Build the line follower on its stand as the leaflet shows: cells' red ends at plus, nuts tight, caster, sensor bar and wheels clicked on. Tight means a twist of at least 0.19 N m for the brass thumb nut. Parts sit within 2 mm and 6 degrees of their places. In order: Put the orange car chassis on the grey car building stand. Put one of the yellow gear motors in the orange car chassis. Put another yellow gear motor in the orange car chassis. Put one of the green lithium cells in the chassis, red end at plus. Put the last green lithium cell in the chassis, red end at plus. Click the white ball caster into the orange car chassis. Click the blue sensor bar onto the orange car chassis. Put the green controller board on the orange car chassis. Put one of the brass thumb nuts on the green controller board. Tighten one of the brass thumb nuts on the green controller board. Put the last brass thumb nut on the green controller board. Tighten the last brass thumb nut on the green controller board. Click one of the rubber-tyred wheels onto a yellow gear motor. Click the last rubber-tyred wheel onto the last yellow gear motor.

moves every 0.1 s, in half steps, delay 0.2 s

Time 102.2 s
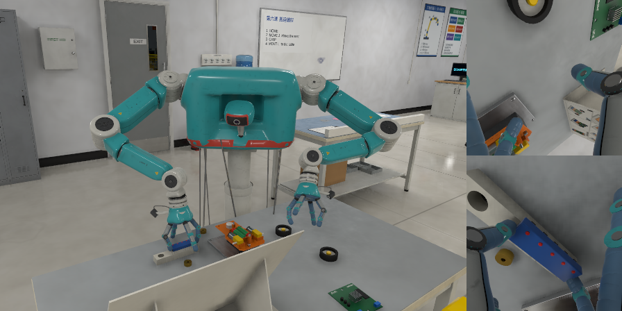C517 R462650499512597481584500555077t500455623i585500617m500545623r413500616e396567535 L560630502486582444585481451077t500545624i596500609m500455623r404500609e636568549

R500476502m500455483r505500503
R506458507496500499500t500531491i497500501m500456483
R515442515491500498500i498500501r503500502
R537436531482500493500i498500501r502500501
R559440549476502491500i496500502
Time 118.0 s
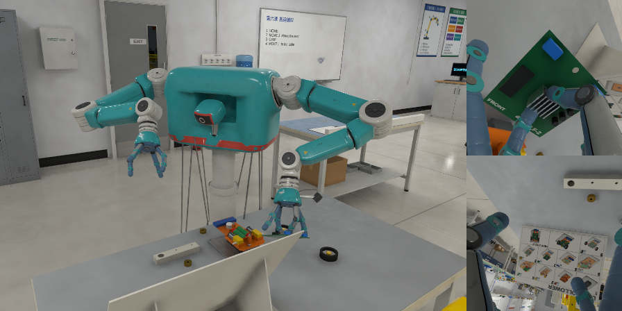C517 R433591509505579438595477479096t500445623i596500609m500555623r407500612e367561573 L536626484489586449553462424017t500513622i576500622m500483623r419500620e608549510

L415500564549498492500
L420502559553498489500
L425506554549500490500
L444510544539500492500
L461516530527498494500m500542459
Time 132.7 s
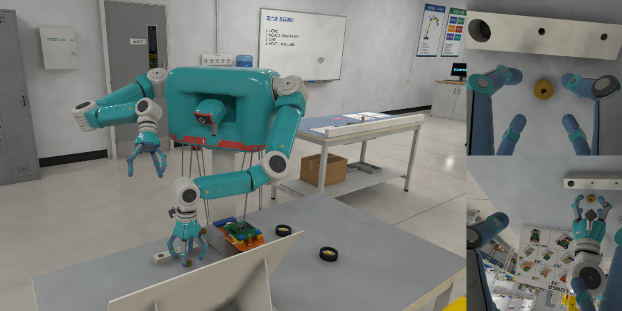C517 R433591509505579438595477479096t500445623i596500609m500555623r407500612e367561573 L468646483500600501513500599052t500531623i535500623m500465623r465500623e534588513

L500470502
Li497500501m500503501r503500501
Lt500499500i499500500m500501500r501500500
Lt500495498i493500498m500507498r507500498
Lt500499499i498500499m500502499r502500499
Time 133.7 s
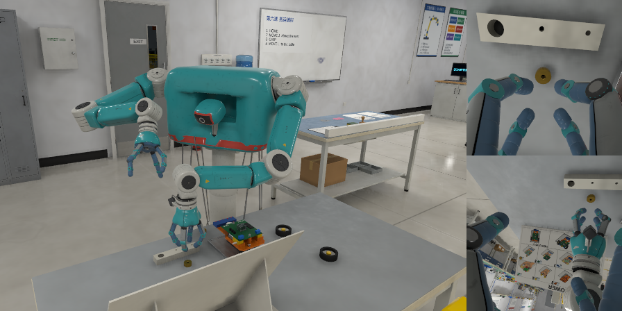C517 R433591509505579438595477479096t500445623i596500609m500555623r407500612e367561573 L468641483500600501513499599036t500524622i524500622m500475622r476500622e534588512

L500550500
L500538502
L502524502
L502512502
hold
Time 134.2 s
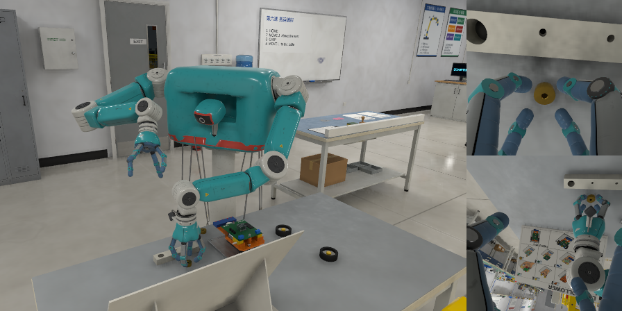C517 R433591509505579438595477479096t500445623i596500609m500555623r407500612e367561573 L468653483500600501513499599040t500527623i526500623m500474623r474500623e532589515

hold
hold
L500498502
L500502502
L500506502
L500508502
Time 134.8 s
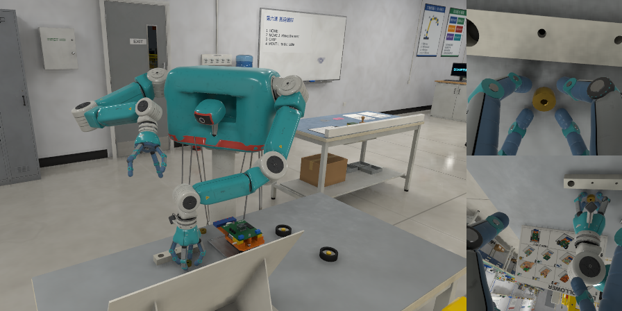C517 R433591509505579438595477479096t500445623i596500609m500555623r407500612e367561573 L468655483500600501513499599039t500527623i526500623m500474623r474500623e532589515

L500496502
hold
R500498500
hold
hold
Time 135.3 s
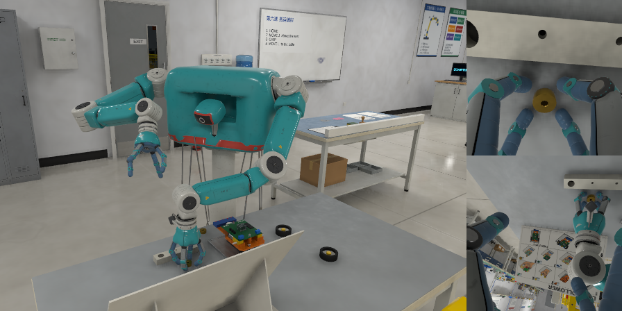C517 R433591508505579438595477479096t500445623i596500609m500555623r407500612e367561573 L467655483500600501513499599040t500527623i526500623m500474623r473500623e532590516

hold
L500496500
Lt500497500i496500500m500503500r504500500
L500494500t500489500i489500500m500511500r512500500
L500494502t500489500i488500500m500511500r512500500
Lt500489500i488500500m500512500r512500500
Lt500498499i495500498m500504498r505500498
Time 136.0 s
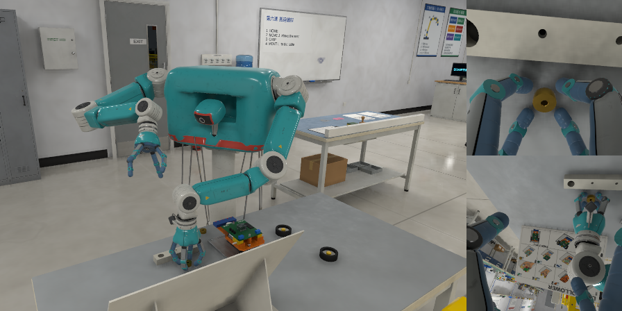C517 R433591509505579438595477479096t500445623i596500609m500555623r407500612e367561573 L467655483500600501513499599029t500521623i521500623m500479623r479500623e532589515

Lt500496497i492500495m500508495r509500495
Lt500492495i487500492m500513492r514500492
Lm500512494r513500493
Li488500494m500511495
hold
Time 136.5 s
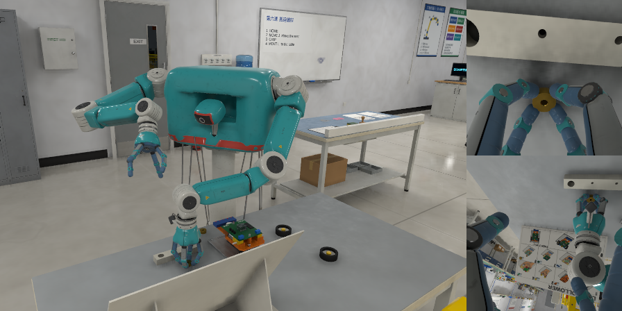C517 R433591508505579438595477479096t500445623i596500609m500555623r407500612e367561573 L468655483500600501513499599020t500517622i516500622m500483622r484500623e532589515

hold
L500486500
L500474502
L505456505496496503500
L510444510491492508500
L522436520485484517500
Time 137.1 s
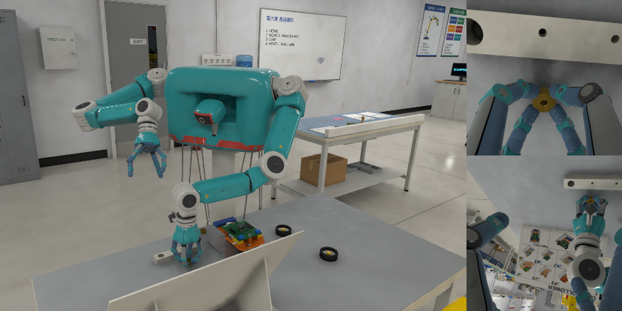C517 R433591508505579438595477479096t500445623i596500609m500555623r407500612e367561573 L468651483499600500513500599020t500516622i516500622m500483622r484500623e534590515

L533436530479476527500
L546438544475464536500
L556442554476456542500
L567452566487448537500
L574464573502442528500
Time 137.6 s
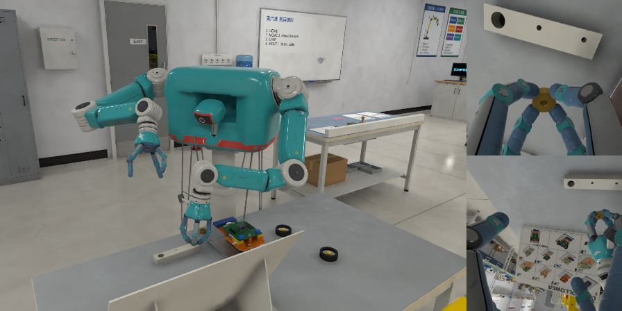C517 R433591508505579438595477479096t500445623i596500609m500555623r407500612e367561573 L476635490479596481488517598020t500516622i516500622m500483622r484500623e558601524

L576478572519440512500e546534582
L571486567532442497500e513524563
L558492555536450484500e486516540
L543494542534462479500e478504504
L532498534532470477500e508476439
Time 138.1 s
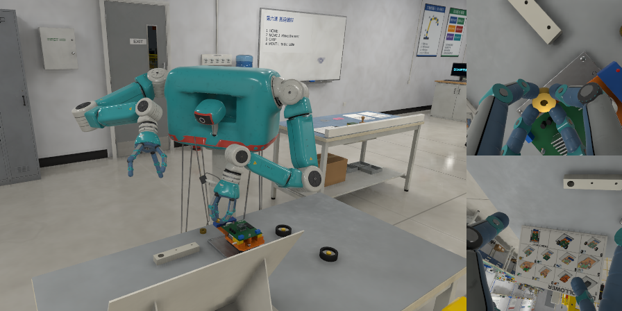C517 R433591509505579438595477479096t500445623i596500609m500555623r407500612e367561573 L495629508478595479438503578020t500516622i516500622m500483622r484500623e567609544

L528506527526474478500e528462417
L524514518519480482500e524466438
L513514512512488489500e514480467
L506512507e509490484
Le505496495
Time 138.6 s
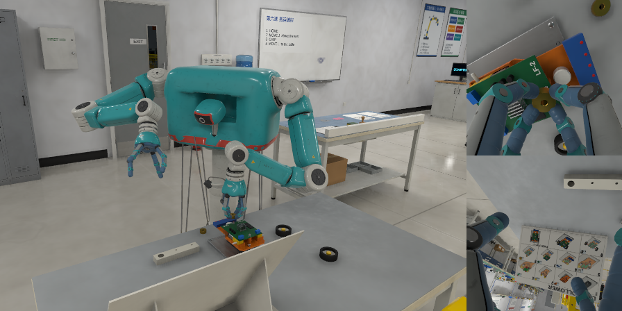C517 R433591508505579438595477479096t500445623i596500609m500555623r407500612e367561573 L503631516498600499421499561020t500516622i516500622m500483622r484500623e571603530

hold
hold
hold
L498498500
L498500498500500498500e498494490
L497502495e496490482
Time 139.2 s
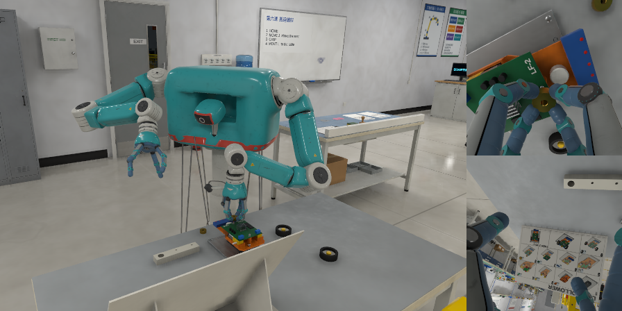C517 R433591509505579438595477479096t500445623i596500609m500555623r407500612e367561573 L503633516499600500420499560020t500516622i516500622m500483622r484500623e571602530

L497502496502500498500e500490482
L498500500i489501495m500510496r512501494e503490485
L500502502i489501495r512501494e505490487
L500504502i489501495r512501494e508490488
L500502502i488501494r512501494e506490489
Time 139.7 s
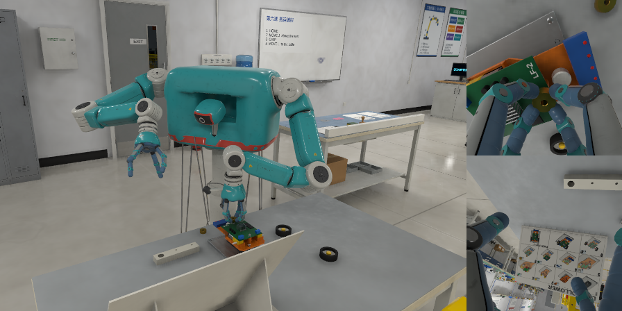C517 R433591509505579438595477479096t500445623i596500609m500555623r407500612e367561573 L503634516501600501420500561020t500516622i516500622m500483622r484500623e572600525

L500500500i488501494r512501494e506492489
Li488501494r512501494e505496493
Li488501494r512501494
Li489501494r512501494
Li489501494r512501494
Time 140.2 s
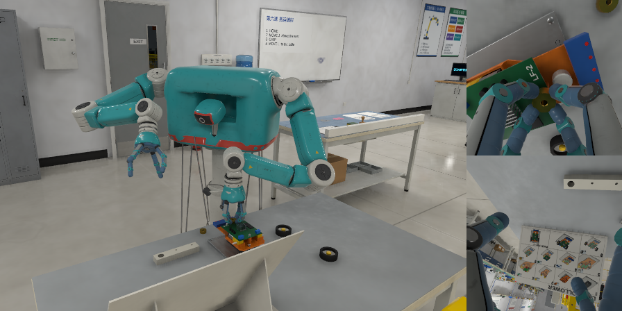C517 R433591509505579438595477479096t500445623i596500609m500555623r407500612e367561573 L503635516501600501420500560020t500516622i516500622m500483622r484500623e573598523

L500498500500512500500i489501494r512501494e505488485
L500498500500554500500i489501495r512501494e511462455
L500498502500598502500i489501495r512501494
L502498502500616502500i489501495r512501494
L502498502500620502500i488502495r512502494e504450452
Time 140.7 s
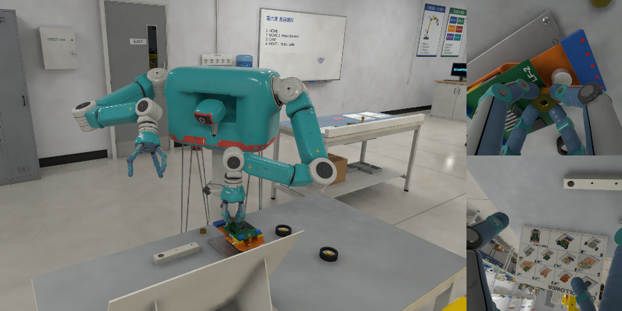C517 R433591509505578438595477479096t500445623i596500609m500555623r407500612e367561573 L503635516501600501440500580020t500516622i517500622m500483622r484500623e574592516

L500498502500620500500i488502495r512502494
L500498502502620500500i488502495r512502494
L502498500502620500500i488502494r512502494
L502498500502620502500i488502494r511502494
L500498500502620502500t500492496i489502495r512502494
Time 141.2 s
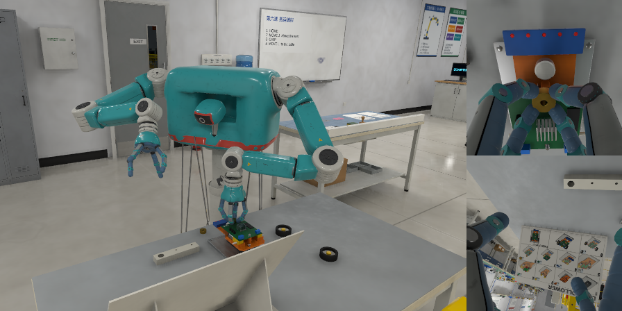C517 R433591509505579438595477479096t500445623i596500609m500555623r407500612e367561573 L503635516501600500555499584020t500517622i517500622m500484622r484500623e574579505

L500494498500620502500i489502495r512502494
L500494498500620502500i489502495r512502495
L500494498500620500500i488502494r512502494
L500494498500620500500i488502494r512502494
L500494498500620502500i488502494m501510495r511502494
